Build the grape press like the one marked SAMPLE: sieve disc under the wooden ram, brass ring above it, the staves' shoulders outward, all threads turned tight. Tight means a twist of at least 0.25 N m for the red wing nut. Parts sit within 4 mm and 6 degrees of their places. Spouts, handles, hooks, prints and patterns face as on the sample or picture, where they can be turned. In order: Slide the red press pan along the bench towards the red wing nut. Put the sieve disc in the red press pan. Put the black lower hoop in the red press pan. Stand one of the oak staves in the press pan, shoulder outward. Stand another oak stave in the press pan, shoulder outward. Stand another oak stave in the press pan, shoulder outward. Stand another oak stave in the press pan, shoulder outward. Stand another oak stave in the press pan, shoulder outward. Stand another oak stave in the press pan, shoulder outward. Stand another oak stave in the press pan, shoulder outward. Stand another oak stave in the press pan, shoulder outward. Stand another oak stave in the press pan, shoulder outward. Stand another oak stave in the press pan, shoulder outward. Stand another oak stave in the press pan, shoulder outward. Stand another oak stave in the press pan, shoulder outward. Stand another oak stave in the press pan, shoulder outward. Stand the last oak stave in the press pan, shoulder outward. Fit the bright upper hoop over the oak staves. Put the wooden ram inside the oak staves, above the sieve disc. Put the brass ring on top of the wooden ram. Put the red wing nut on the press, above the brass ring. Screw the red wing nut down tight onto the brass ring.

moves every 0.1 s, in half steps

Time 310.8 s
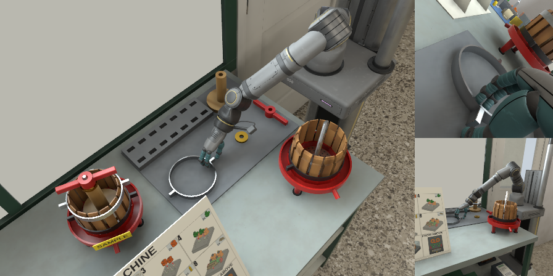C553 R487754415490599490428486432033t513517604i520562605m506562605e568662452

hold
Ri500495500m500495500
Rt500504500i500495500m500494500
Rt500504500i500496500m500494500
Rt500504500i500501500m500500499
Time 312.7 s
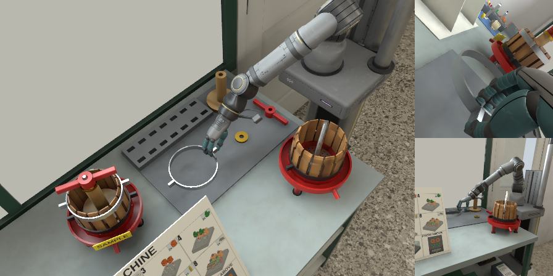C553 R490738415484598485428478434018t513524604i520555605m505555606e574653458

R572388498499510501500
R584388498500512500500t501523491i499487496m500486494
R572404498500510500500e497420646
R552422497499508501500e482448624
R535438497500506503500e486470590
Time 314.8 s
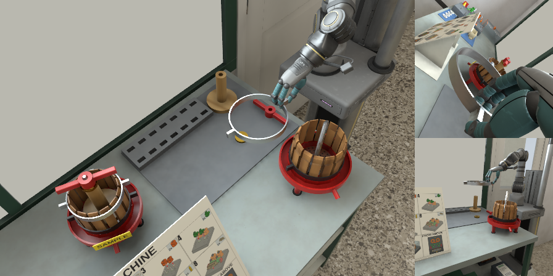C553 R537685413481598489416478450018t513524604i521555605m506555606e586631509

R497498500
hold
R496498498
hold
R497498500499500501500
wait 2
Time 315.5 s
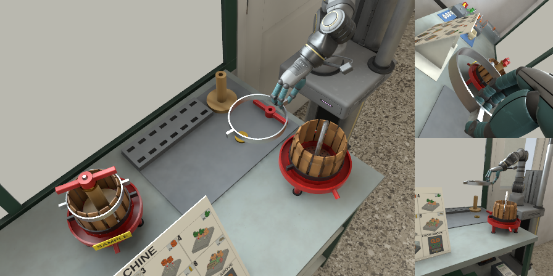C553 R537685413481597489416478451018t513524604i521555605m506555606e586631509

R517496500499502501500
R545492498499504501500
R586486495500508503500
R619482495500514503500
R642480493500516506500
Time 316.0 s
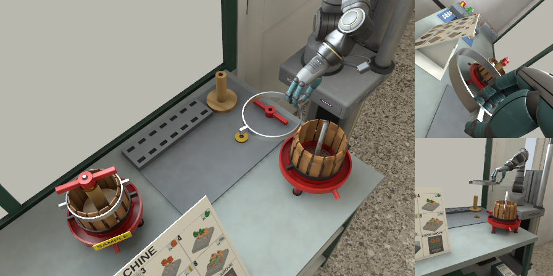C553 R549683413479597489414477454018t513524604i521555605m506555606e587631509

R652480492500518506500
R649486492500516506500
R643496491500516503500
R611526495500512503500
R568560496500508500500t504522492i497486495m499484492
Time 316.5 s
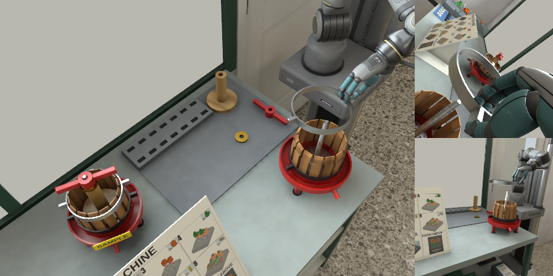C553 R580682411475597492410474465018t513524604i521555605m506555606e589631501

R527588499
R507600502
R499596501
R499586501
R497560500
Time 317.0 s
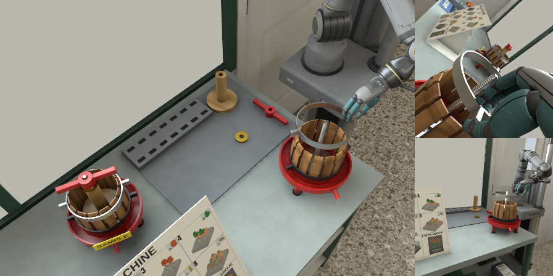C553 R584702411475597492409474466018t515524604i519555605m506554606e590632493

hold
Rt500522492m498486493
hold
hold
hold
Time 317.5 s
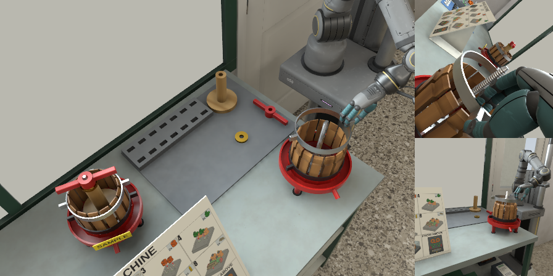C553 R584706411476597492409475466018t514524604i519555605m505554606e590633492

hold
R497500500501498501500
R496500501500494500500
R496502501501492499500t499522492i499486495
R496500501501490499500
R497502503503492497500
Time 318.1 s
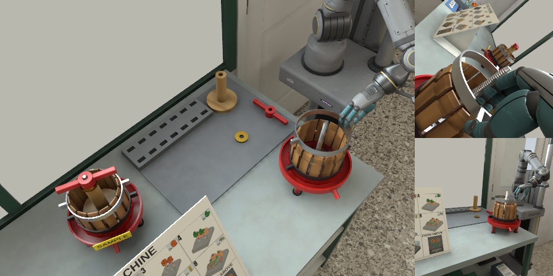C553 R583707411477597492411476462018t513524604i519555605m505554606e590632493

R496502501503490497500
R496502501502492496500
R496502501500490497500
R496502501500494497500
R496504501502496496500
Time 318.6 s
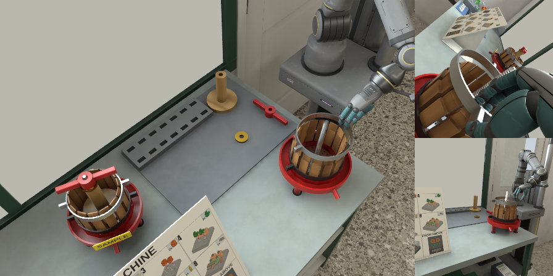C553 R583708411480598492413479456018t512524604i520555605m505554606e590632495

R496504501
R497506500502500496500
R497504500503500494500
R496502498503500492500
R494500500505500490500
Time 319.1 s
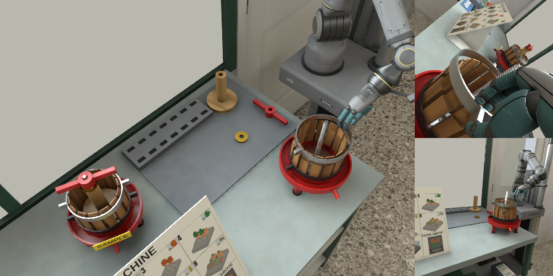C553 R583709411484599495412484455018t512524604i520555605m505554606e590632495

R494500500502500490500
R494500500505500490500
R493502498503500489500
hold
hold
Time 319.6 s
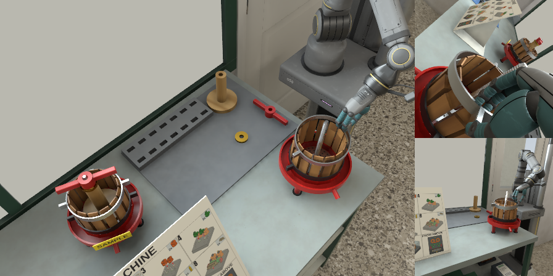C553 R582710411492600498411492455018t512524604i520555605m505554606e589632495

hold
hold
hold
R499492501491502503500
R498484504484506504500
R500478506477510508500
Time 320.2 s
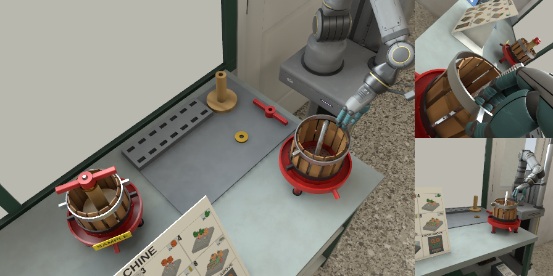C553 R582708411492599493410489457018t512524604i520555605m505554606e589632497

R500474506476512509500
R501480504476512509500t503522492i499488496
R504484504479510509500
hold
R503496503493502504500
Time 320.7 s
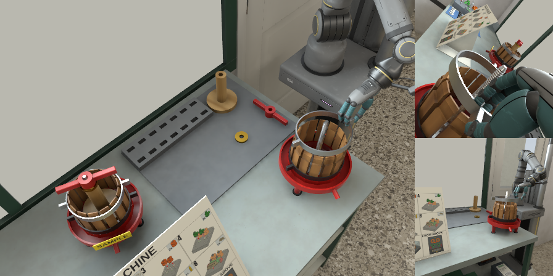C553 R583705412485597479409479466018t512524604i520555605m505554606e590631500

R499498501
hold
hold
R497498500501500501500
R497502500506500503500
R496504498508500503500
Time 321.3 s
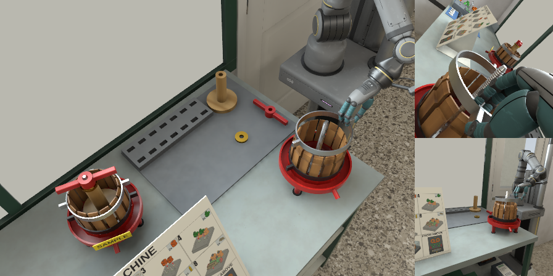C553 R583705412485597479409478466018t512524604i520555605m505554606e590631499

R497506497510500505500
R497506497510500505500
R499506499510500505500
R497506500510498502500
R497506500
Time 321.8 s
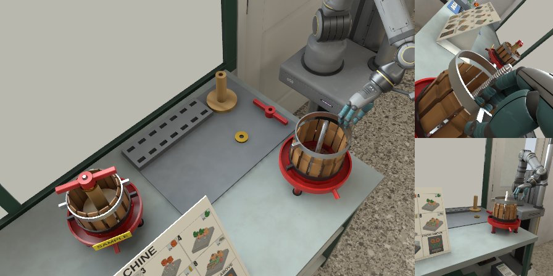C553 R583707411483598487409479464018t512524604i520555605m505554606e590632496

R496506501503500497500
R497506500502500496500
R494506500502500493500
R494504500503500492500
R494502500503500492500
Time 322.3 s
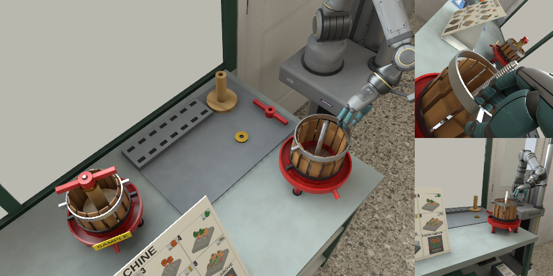C553 R583709411487599490409484463018t512524604i520555605m505554606e590632495

R494500500503500492500
R493500498503500492500
R493500498503500489500
R494500500503500492500
hold
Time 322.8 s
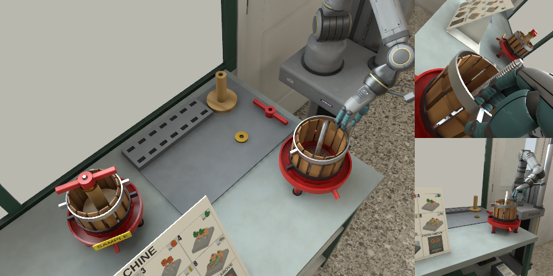C553 R582710411494600492408492463018t512524604i520555605m505554606e589632496

hold
hold
R497498500500500500500t501512497i499493498m500492497
Rt501500500i500499500m500499500
Rt500499500i500501500m500501500
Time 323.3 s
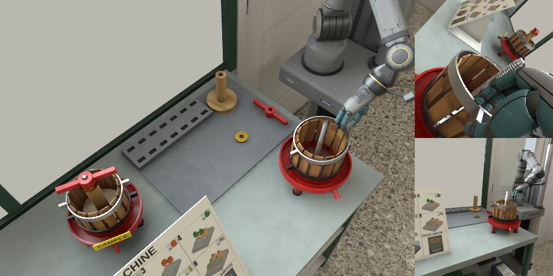C553 R582710411495600493408493462020t513522604i520555605m505555606e589632496

Rt500499500i500502500m500502500
Rt500499500i500502500m500502500
R499500501t500498500i500503500m500503500
Rt500495500i500505500m500506499
hold
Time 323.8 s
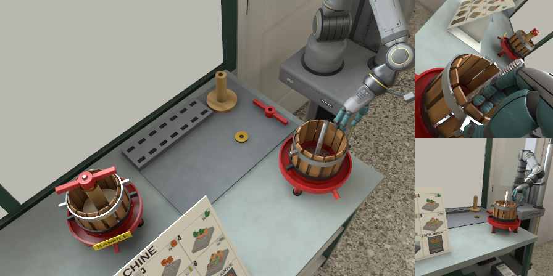C553 R582710411495600493408493462027t513519604i520559606m505559606e589632496

Rt500497500
hold
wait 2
R499490501
R499476501
R497462500
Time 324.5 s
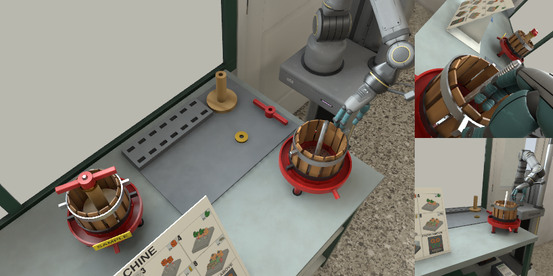C553 R582708411495600493408493463033t512517604i520562605m505562605e589632496

R497458500
R497464500
hold
R497490500
hold
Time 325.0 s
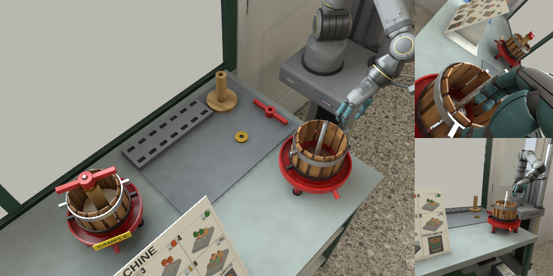C553 R582702411495600493408493462033t512517604i520562605m505562605e589632499

hold
R491502508500486500500
R483504516500470500500
R474506525500454500500
R469508529500444497500
R467510532500438497500
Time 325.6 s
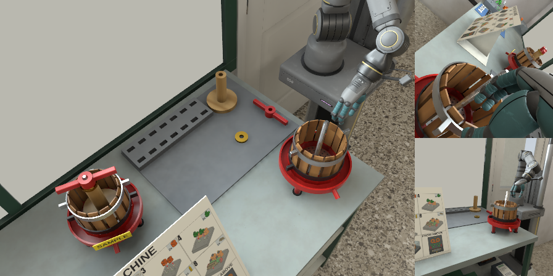C553 R579703414497600492418493443033t512517604i520562605m505562605e589631508

R465510530500436497500
R470506526500444500500
R475504521500456500500
R487504512500474500500
R491502505500488500500
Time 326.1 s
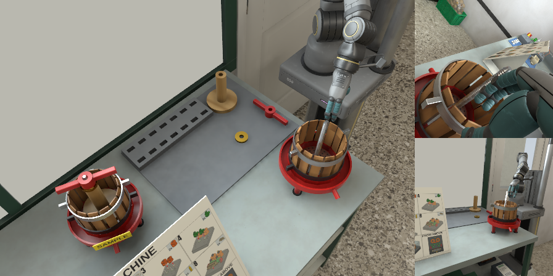C553 R574705419501600492446493416033t512517604i520562605m505562605e587633521

hold
hold
hold
R499516501
R500534500
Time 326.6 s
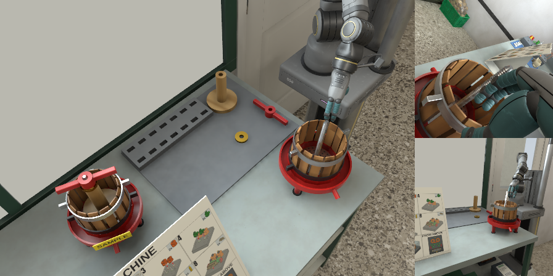C553 R573706420501600491447493416033t512517604i520562605m505562605e586633521

R500544500501500501500
R500542500
R500530503
R501520507
R504510510
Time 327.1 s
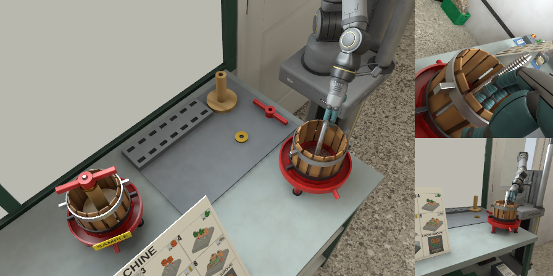C553 R574713420500600492447493416033t512517604i520562605m505562605e588632517

R505504511
hold
R500498503
R496490496
R492480491
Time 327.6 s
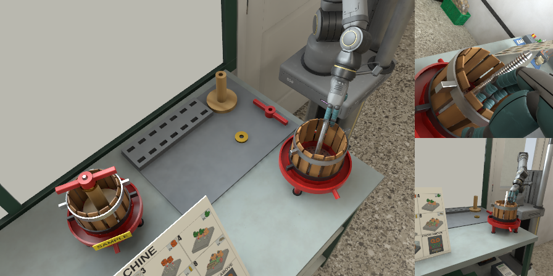C553 R575713421500600492447493416033t512517604i520562606m505562605e588633518

R492458491
R495444494
R496452498
hold
R499494501
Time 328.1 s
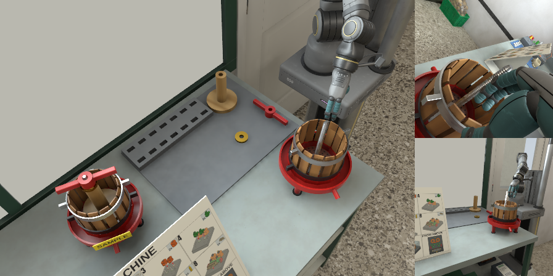C553 R574705420500600492447493416033t512517604i520562606m505562605e586633521

hold
hold
R474494519500506500500t500498500i500502500m500502500
R445490541500514500500t500492500i500508500m500508500
R409482570501524499500t500492500i500508500m500508500
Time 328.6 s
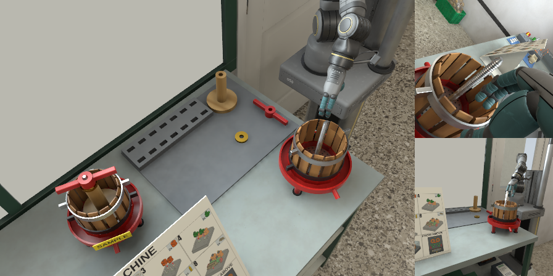C553 R569704424500600492443493418042t512512604i520566606m505567605e586634524

R387478587503530500500
R373480598504532499500
R367482604506534500500
R365490605504536499500
R364494606506536500500
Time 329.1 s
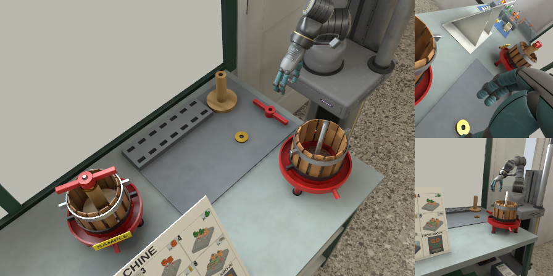C553 R542700445499600494425496434049t512508604i520570606m505571605e587640538

R363504605506538500500e524506508
R363512605506538500500e520494489
R364522604506538500500e512484472
R367530604504538499500e497476462
R368540602504538499500
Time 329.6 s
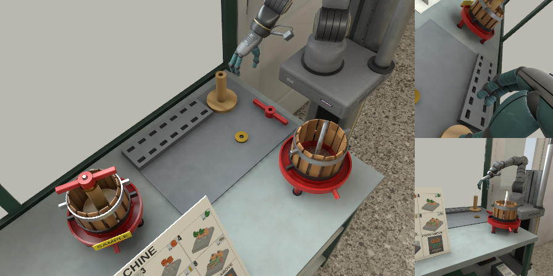C553 R513704467500600498410499457049t512508604i520570606m505571605e590640537

R374550597504536499500
R400562575506532500500
R432566550504528502500
R465550524504520502500
hold
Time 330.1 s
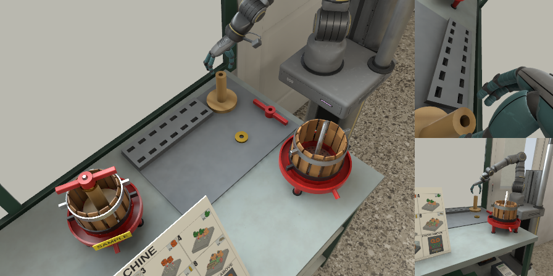C553 R497716480501600500403501477049t512508604i520570606m505571605e583634523

hold
hold
hold
R499518499
R499534499
R499548499
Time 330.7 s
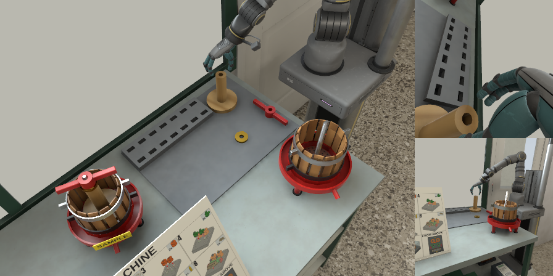C553 R496719480500600500403500477049t512508604i520570606m505571605e582633519

R499548499499500501500
R500534500
hold
hold
hold
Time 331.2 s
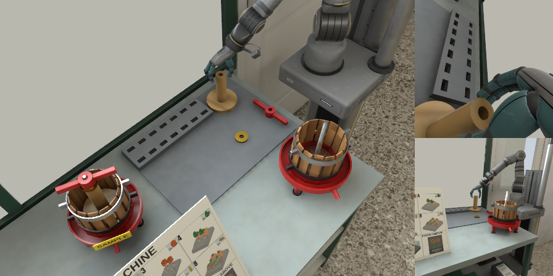C553 R497725480500600500403500477049t512508604i520570606m505571605e580632513

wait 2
Rt500506500i500495500m500495500
hold
Ri500495500m500495500
Rt500504500i500495500m500495500
Rt500504500i500494500m500495500
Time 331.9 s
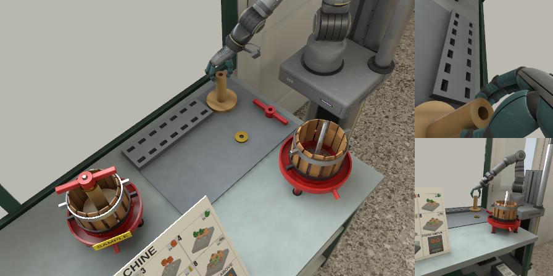C553 R497725480500600500403500477036t513515604i520563606m505564605e580632513

Rt500504500i500494500m500495500
Rt500504500i500494500m500495500
Rt500499500i500499500m500495500
Rt500505499i499497499m500498499
Rt501515497i499493498m500495498
Rt502523494i498490497m500492496
hold
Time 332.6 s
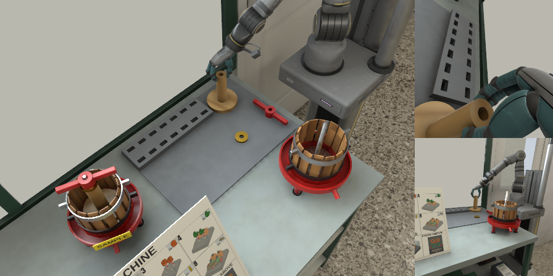C553 R497725480500600500403500477029t512518604i520559605m505559605e580632513

Rt502522494i498488497m500490497
Rt502522494
Rm499489497
Rt502523493
Rt502524493
Ri499487497
R500486497
R503460492
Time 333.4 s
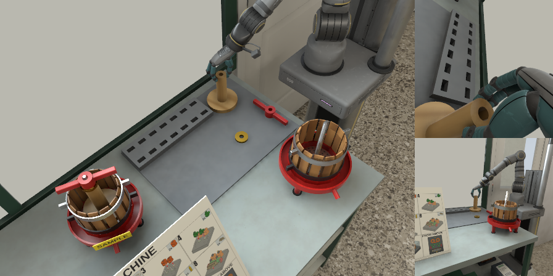C553 R497724480500600500403500477028t512518604i521558606m504559605e580632513

R518432475
R540410452
R563402427
R579398409
R588400398
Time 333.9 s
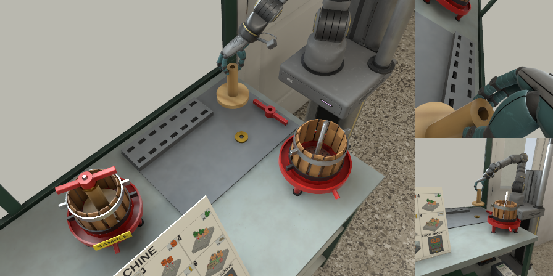C553 R508705467499600500403499477028t512518604i521558606m504559605e587635526

R591400392500500497500
R592402391
R594402389
R594402389
R594400389
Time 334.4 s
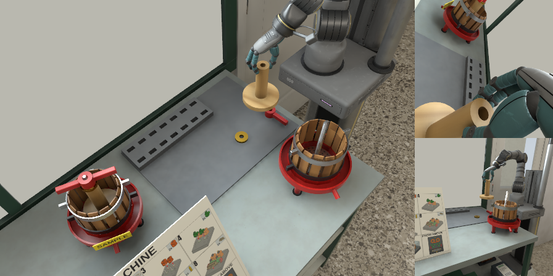C553 R528684444500600500403500478028t512518604i521558606m504559605e587634525

R592400391t504524493i497487496m501489496
R592402391
R592406391
R594410389
R595422388
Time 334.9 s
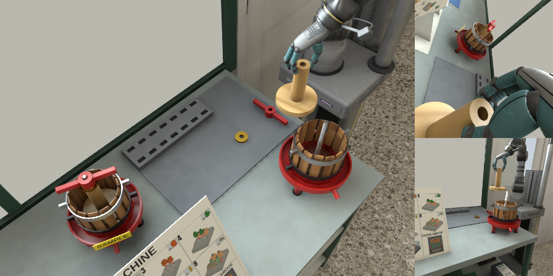C553 R549663421500600500403500478028t513518604i520558606m505559605e586631508

R595442388
R582474403
R559508428
R532524458
R512520483
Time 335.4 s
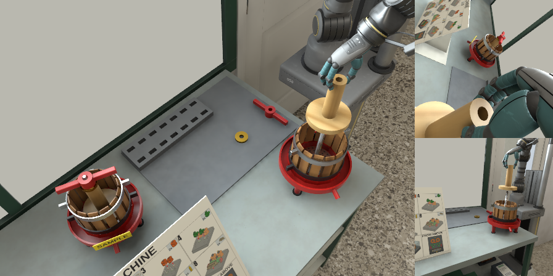C553 R564661404500600500403500477028t513518604i520558606m505559605e587633489

hold
hold
hold
hold
R496508501499500501500
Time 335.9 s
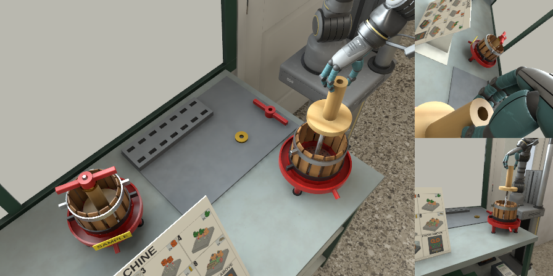C553 R564661404500600500403500477028t513518604i520558606m505559605e587633489

R497518503496500501500
R497526503
R497530503
R496540501t502525492
R497556500
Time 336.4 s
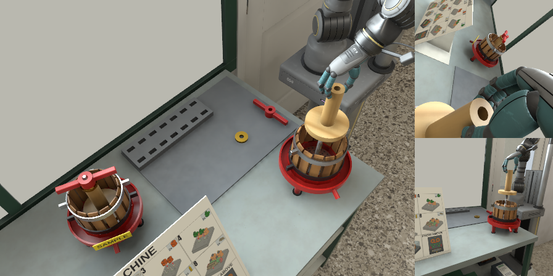C553 R564668404500600498403499477028t513518604i520558606m505559605e587632491

R499568501
R499574501
R499576501
R497576500
R497578500
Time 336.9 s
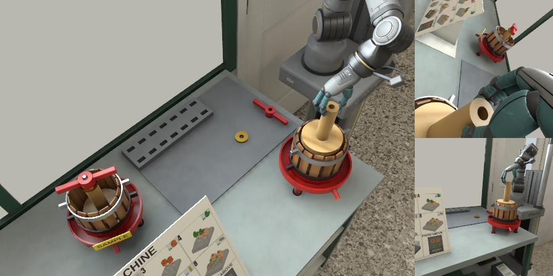C553 R564685404499600498403499477028t513518604i520558606m505559605e587632492

R497576500
R497578503
R497576503
R497574503
R499566501
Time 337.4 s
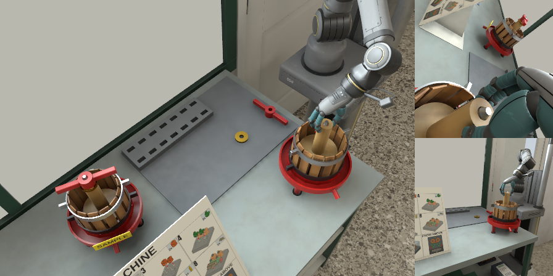C553 R564702404500600498403499477028t513518604i520558606m505559605e587633489

R499552501
R499536501
hold
hold
hold
R497500500t501519495i498490497m500492497
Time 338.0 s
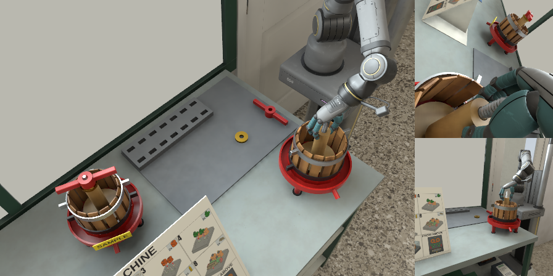C553 R564708404500600498403499477028t512518604i520559606m505559605e587633487

Rt500506499i499497499m500497499
Rt500499500i500501500m500501500
Rt500499500i500501500m500501500
Rt500499500i500502500m500502500
Rt500498500i500502500m500502500
Rt500495500i500506500m500506500
Rt500491500i500511500m500510500
Rt500489500i500512500m500512500
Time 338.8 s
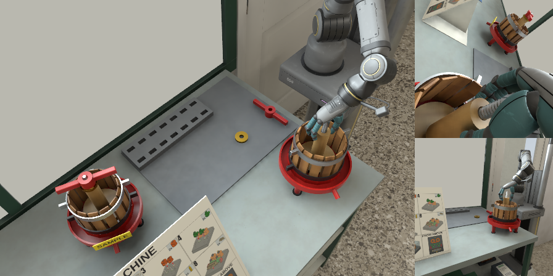C553 R564708404500600498403499477043t512511605i520566606m505566605e587634487

R499498501t500492500
Rt500496500
hold
R499494501
R497472500
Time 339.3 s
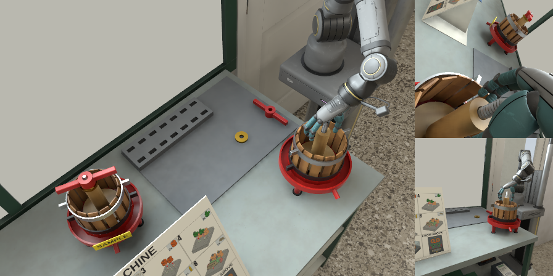C553 R564707404500600498403499477058t512504605i520574606m505575605e587633487

R493446504
R471440519
R444456539
R415502558
R399544568503500500500
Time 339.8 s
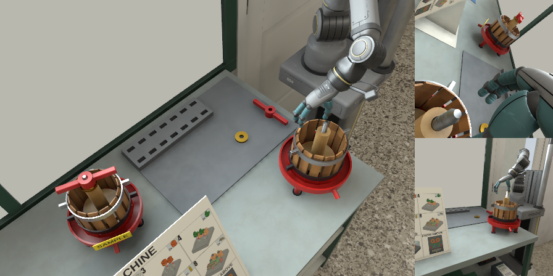C553 R554700410500600498403499477058t512504605i520574606m505575605e586632494

R393578571
R395590572
R396594571
R397594572
R398596569
